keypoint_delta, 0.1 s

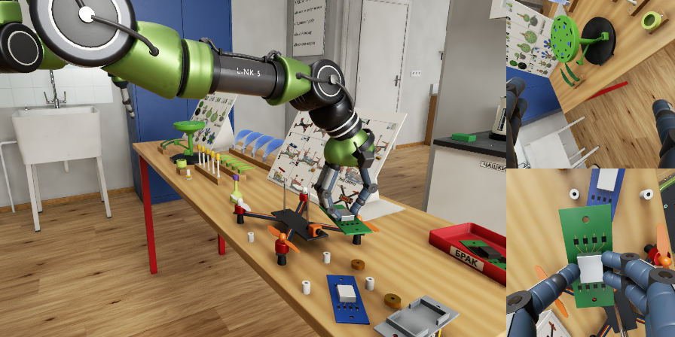R 170 249 593, 0 100 0, -98 0 -18, 22, tips 0 -19 145, 12 19 147, -12 20 146. L -389 83 1195, 21 70 68, -21 72 -66, 126, tips 0 75 145, 12 -74 147, -12 -74 147. Base. Camera 1148, 0 27 96, 100 1 0

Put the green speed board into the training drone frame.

R498492506484501497514501501t500508498i500494498m500495499 L501500501499501499500501499 B500500500
